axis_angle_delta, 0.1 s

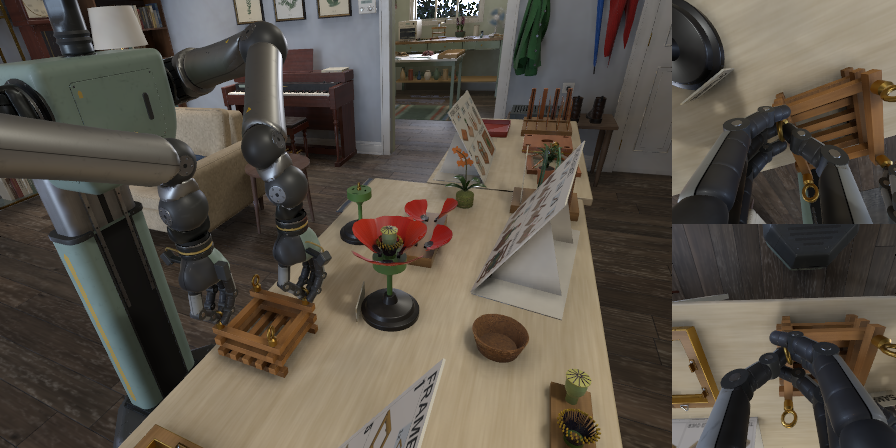R 435 -173 111, 0 1 -100, -3 100 1, 0, tips 0 -2 143, 23 -6 142, 0 10 147, -23 -4 142. L 559 -49 110, 1 1 -100, -45 -89 -1, 0, tips 0 5 144, 23 -2 146, 0 -10 148, -23 -2 146. Base. Camera 919 -588 607, -39 79 -48, 91 41 -7

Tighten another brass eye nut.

right position: -0.1 0.1 0.1; rotation: 0.00 0.00 -1.00 27.0; thumb: 0.0 1.2 -0.7; index: 0.0 0.0 0.0; middle: 0.0 -1.2 -0.5; ring: 0.0 0.0 0.0
left position: -0.2 0.0 -0.1; rotation: -0.01 0.02 -1.00 28.2; thumb: 0.0 -0.3 -0.2; index: 0.0 0.0 0.0; middle: 0.0 0.8 -0.3; ring: 0.0 0.0 0.0
base: 0.0 0.0 0.0
